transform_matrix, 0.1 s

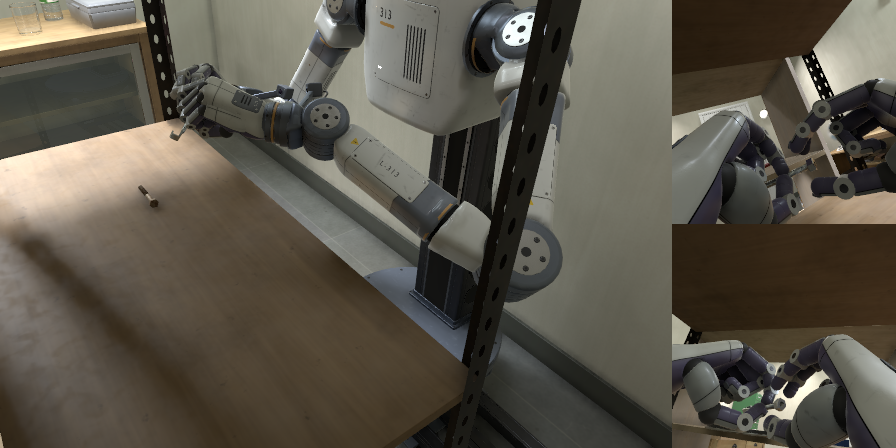R 510 -56 964, 66 74 -14, 32 -11 94, 24, tips 15 27 125, 24 66 126, 6 67 125, -10 41 66, -21 39 60. L 539 -35 957, 55 -66 -51, -50 22 -84, 0, tips 17 -39 106, 19 -52 108, 6 -45 63, -10 -42 56, -22 -42 51. Camera 787 706 1279, -48 -67 -56, -81 58 1
right matrix: -0.682 0.319 0.658 0.510 0.665 -0.106 0.740 -0.056 0.306 0.942 -0.140 0.964; gripper: 0.024; thumb: 0.015 0.027 0.125; index: 0.024 0.066 0.126; middle: 0.006 0.067 0.125; ring: -0.010 0.041 0.066; little: -0.021 0.039 0.060
left matrix: -0.668 -0.501 0.550 0.539 -0.714 0.224 -0.663 -0.035 0.209 -0.836 -0.508 0.957; gripper: 0.000; thumb: 0.017 -0.039 0.106; index: 0.019 -0.052 0.108; middle: 0.006 -0.045 0.063; ring: -0.010 -0.042 0.056; little: -0.022 -0.042 0.051

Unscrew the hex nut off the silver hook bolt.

right matrix: -0.682 0.319 0.658 0.511 0.665 -0.106 0.740 -0.056 0.306 0.942 -0.140 0.964; thumb: 0.014 0.027 0.125; ring: -0.010 0.041 0.065
left matrix: -0.668 -0.499 0.552 0.539 -0.715 0.223 -0.663 -0.035 0.207 -0.837 -0.506 0.957; thumb: 0.019 -0.051 0.102; index: 0.024 -0.034 0.091; ring: -0.011 -0.042 0.057; little: -0.021 -0.041 0.052
